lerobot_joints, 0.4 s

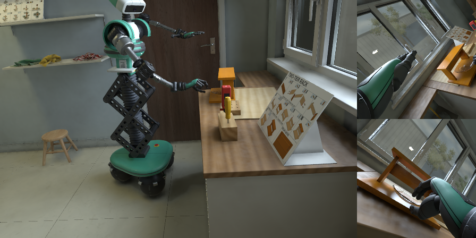R joints 46 25 -96 81 -55 -73 121, 549 -50 800, 81 0 -59, 59 0 81, 22, tips 15 29 124, 23 65 125, 7 65 125, -10 40 66, -21 39 59. L joints 36 112 -52 118 30 24 57, 462 343 1078, 54 -33 -78, -61 48 -63, 29, tips 55 -104 74, 27 -144 97, 4 -153 102, -18 -145 97, -40 -123 85. Torso joints 294. Base. Camera 707 -1870 1291, -19 92 -36, 98 16 -9
{"right_j1.pos": 46.3, "right_j2.pos": 25.2, "right_j3.pos": -95.7, "right_j4.pos": 80.9, "right_j5.pos": -54.6, "right_j6.pos": -72.7, "right_j7.pos": 120.7, "right_grip.pos": 22, "right_thumb_x.pos": 15.0, "right_thumb_y.pos": 28.5, "right_thumb_z.pos": 124.2, "right_index_x.pos": 23.5, "right_index_y.pos": 65.3, "right_index_z.pos": 125.3, "right_middle_x.pos": 6.6, "right_middle_y.pos": 65.0, "right_middle_z.pos": 125.2, "right_ring_x.pos": -9.7, "right_ring_y.pos": 40.3, "right_ring_z.pos": 65.7, "right_little_x.pos": -21.3, "right_little_y.pos": 39.0, "right_little_z.pos": 59.4, "left_j1.pos": 36.2, "left_j2.pos": 111.5, "left_j3.pos": -52.3, "left_j4.pos": 118.3, "left_j5.pos": 29.8, "left_j6.pos": 24.1, "left_j7.pos": 57.2, "left_grip.pos": 31, "left_thumb_x.pos": 55.5, "left_thumb_y.pos": -104.2, "left_thumb_z.pos": 74.0, "left_index_x.pos": 26.5, "left_index_y.pos": -143.8, "left_index_z.pos": 96.9, "left_middle_x.pos": 4.2, "left_middle_y.pos": -153.4, "left_middle_z.pos": 101.7, "left_ring_x.pos": -17.8, "left_ring_y.pos": -145.0, "left_ring_z.pos": 97.1, "left_little_x.pos": -39.9, "left_little_y.pos": -122.8, "left_little_z.pos": 85.0, "t1.pos": 294.0, "forward.pos": 0.0, "left.pos": 0.0, "turn_left.pos": 0.0}

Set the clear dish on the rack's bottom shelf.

{"right_j1.pos": 44.3, "right_j2.pos": 37.5, "right_j3.pos": -98.7, "right_j4.pos": 100.8, "right_j5.pos": -57.0, "right_j6.pos": -80.4, "right_j7.pos": 116.3, "right_grip.pos": 23, "right_thumb_x.pos": 15.0, "right_thumb_y.pos": 27.7, "right_thumb_z.pos": 123.9, "right_index_x.pos": 23.4, "right_index_y.pos": 64.9, "right_index_z.pos": 125.1, "right_middle_x.pos": 6.6, "right_middle_y.pos": 64.8, "right_middle_z.pos": 125.1, "right_ring_x.pos": -9.8, "right_ring_y.pos": 40.5, "right_ring_z.pos": 65.7, "right_little_x.pos": -20.6, "right_little_y.pos": 39.3, "right_little_z.pos": 59.6, "left_j1.pos": 36.2, "left_j2.pos": 111.6, "left_j3.pos": -52.2, "left_j4.pos": 118.3, "left_j5.pos": 29.8, "left_j6.pos": 24.1, "left_j7.pos": 57.2, "left_grip.pos": 31, "left_thumb_x.pos": 55.5, "left_thumb_y.pos": -104.6, "left_thumb_z.pos": 74.1, "left_index_x.pos": 26.5, "left_index_y.pos": -143.9, "left_index_z.pos": 97.0, "left_middle_x.pos": 4.2, "left_middle_y.pos": -153.1, "left_middle_z.pos": 102.1, "left_ring_x.pos": -17.6, "left_ring_y.pos": -144.6, "left_ring_z.pos": 97.7, "left_little_x.pos": -39.8, "left_little_y.pos": -121.9, "left_little_z.pos": 85.6, "t1.pos": 293.8, "forward.pos": 0.0, "left.pos": 0.0, "turn_left.pos": 0.0}
